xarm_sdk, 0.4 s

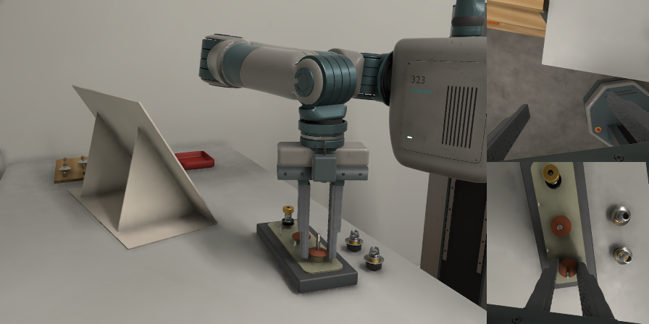R 569 58 49, 0 0 -100, -75 66 0, 31. L 446 372 197, 0 0 -100, 0 -100 0, 128. Base. Camera 1051 489 361, -60 -76 -26, -79 62 -1
right.set_servo_cartesian([568.9, 58.2, 48.9, -179.7, 0.1, -131.0])
right.set_gripper_position(204)
left.set_servo_cartesian([445.7, 372.4, 197.2, 179.9, 0.1, 0.0])
left.set_gripper_position(850)
base.move(0.0, 0.0, 0.0)

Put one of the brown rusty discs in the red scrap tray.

right.set_servo_cartesian([569.3, 58.4, 75.3, -179.7, 0.2, -131.0])
right.set_gripper_position(5)
left.set_servo_cartesian([445.6, 372.5, 197.3, 179.9, 0.1, 0.0])
base.move(0.0, 0.1, 0.0)
